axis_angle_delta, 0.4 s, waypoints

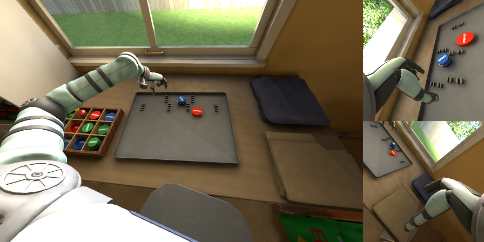R 298 -363 342, -1 0 -100, 92 38 -1, 81, tips 13 -10 103, 18 89 104, 3 90 105. L 566 304 119, 0 0 -100, -88 47 0, 39, tips 13 -4 105, 13 -75 105, 5 -36 62. Camera 158 26 548, 51 22 -83, 32 -95 -6

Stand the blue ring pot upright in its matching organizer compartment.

right position: -0.1 0.0 0.0; rotation: 0.51 0.05 -0.86 0.2
left position: 3.8 -8.2 -2.0; rotation: -0.50 -0.63 -0.59 0.6; gripper: 3.9; thumb: 0.0 0.1 0.0; index: 0.0 0.0 0.0; middle: 0.0 -0.1 0.0
